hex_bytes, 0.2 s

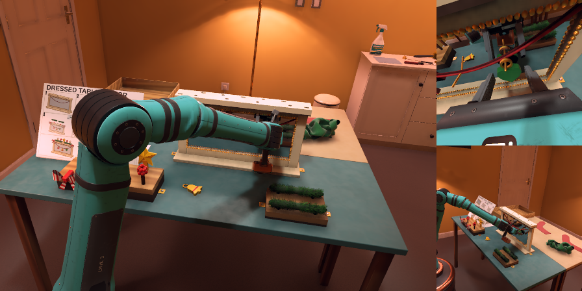R 214 588 1100, 14 49 86, 99 -1 -15, 63. Base. Camera 739, 3 50 87, 100 -5 0

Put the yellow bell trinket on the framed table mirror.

80A7FB7F58008008006C7800800800
